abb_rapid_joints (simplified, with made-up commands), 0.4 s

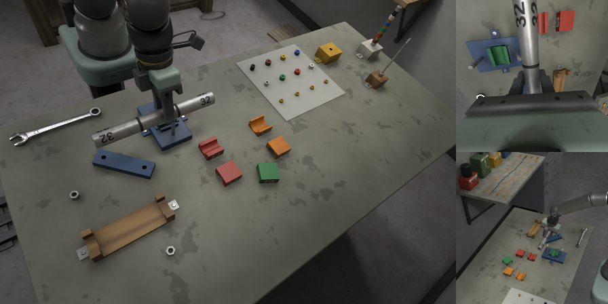R joints 3 6 2 119 0 40 -92, 491 -10 138, 26 0 -97, 97 0 26, 32. Torso joints 499. Camera 861 -184 631, -37 41 -83, 54 82 17
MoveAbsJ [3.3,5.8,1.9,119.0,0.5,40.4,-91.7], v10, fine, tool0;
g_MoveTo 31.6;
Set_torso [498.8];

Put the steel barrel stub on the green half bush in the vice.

MoveAbsJ [-2.0,-1.3,6.2,129.2,-3.3,37.4,-79.6], v300, fine, tool0;
g_MoveTo 20.4;
